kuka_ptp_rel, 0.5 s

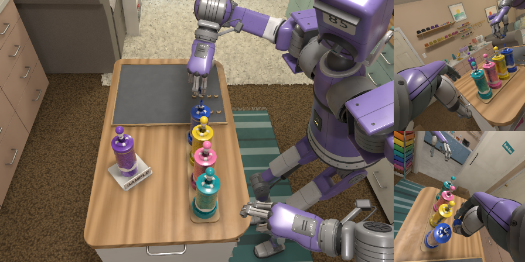R joints 108 51 -56 119 96 -81 9, 427 -93 259, 1 0 -100, 50 86 0, 15, tips 14 31 125, 24 60 126, 6 61 125, -10 42 56. L joints 85 113 -62 124 143 -36 -39, 381 321 224, 21 -36 -91, -80 47 -37, 85, tips 15 4 124, 24 -97 125, 7 -97 125, -10 -40 66. Torso joints 454. Base. Camera 622 542 849, -18 -62 -76, -97 23 5

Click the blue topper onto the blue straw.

R: PTP_REL {A1 -2.23, A2 1.06, A3 -0.50, A4 2.05, A5 -1.65, A6 1.68, A7 0.25}
R: GRIP(0.1)
